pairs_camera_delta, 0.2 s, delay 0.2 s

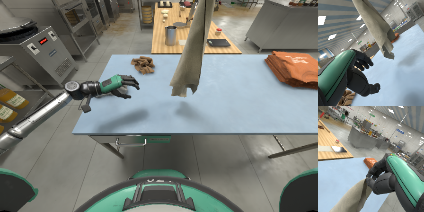R 119 -288 233, 25 23 94, 75 -66 -4, 0, tips 17 46 121, 21 58 125, 4 55 124, -13 53 122, -27 56 109. L -127 -68 514, 61 24 76, -68 64 35, 50, tips 15 -15 124, 21 -79 125, 4 -79 125, -12 -80 121, -27 -82 110. Base. Head 0 48. Camera 1323, 0 -60 -80

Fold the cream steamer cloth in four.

R: position x=+0 y=+0 z=+0 thumb thumb_x=+0 thumb_y=+6 thumb_z=-2 index index_x=+0 index_y=-7 index_z=-3 middle middle_x=+0 middle_y=-1 middle_z=+0 ring ring_x=+0 ring_y=+1 ring_z=+0 little little_x=+0 little_y=+1 little_z=+0 | L: position x=+0 y=+0 z=+0 grip=-1 thumb thumb_x=+0 thumb_y=+0 thumb_z=+0 index index_x=+0 index_y=+0 index_z=+0 middle middle_x=+0 middle_y=+0 middle_z=+0 ring ring_x=+0 ring_y=+0 ring_z=+0 | base forward=+0 left=+0 turn_left=+0.0
